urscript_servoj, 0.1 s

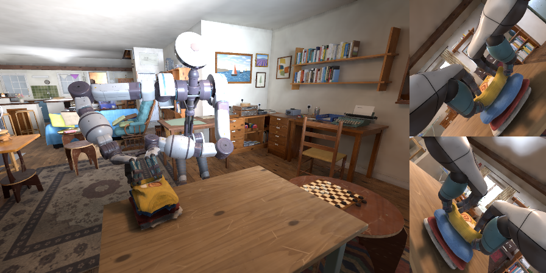R joints 67 94 -86 119 -100 -23 155, 563 -414 879, 62 16 -77, 59 57 58, 18, tips 21 38 153, 30 76 154, 6 77 154. L joints 64 -7 -90 99 -37 -108 65, 533 -311 879, 61 21 -77, -79 15 -59, 17, tips 21 -39 153, 29 -76 154, 6 -76 154. Torso joints 471. Base. Camera 1388 -336 1308, -92 30 -27, 31 95 -2
servoj([1.1734, 1.6326, -1.5057, 2.0840, -1.7456, -0.4010, 2.7001]) # right
rq_move(216) # right
set_thumb([0.021, 0.038, 0.153]) # right
set_index([0.030, 0.076, 0.154]) # right
set_middle([0.006, 0.077, 0.154]) # right
servoj([1.1147, -0.1299, -1.5661, 1.7339, -0.6474, -1.8800, 1.1383]) # left
rq_move(219) # left
set_thumb([0.021, -0.039, 0.153]) # left
set_index([0.029, -0.076, 0.154]) # left
set_middle([0.006, -0.076, 0.154]) # left
set_torso([0.471])
set_base([0.000, 0.000, 0.0000])

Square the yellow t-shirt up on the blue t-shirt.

servoj([1.1715, 1.6374, -1.5060, 2.0871, -1.7507, -0.4034, 2.7053]) # right
rq_move(203) # right
set_thumb([0.021, 0.034, 0.153]) # right
set_index([0.030, 0.081, 0.154]) # right
set_middle([0.006, 0.082, 0.154]) # right
servoj([1.1118, -0.1333, -1.5659, 1.7364, -0.6479, -1.8844, 1.1362]) # left
rq_move(212) # left
set_thumb([0.021, -0.036, 0.154]) # left
set_index([0.030, -0.079, 0.154]) # left
set_middle([0.006, -0.079, 0.154]) # left
set_base([0.000, 0.000, 0.0001])
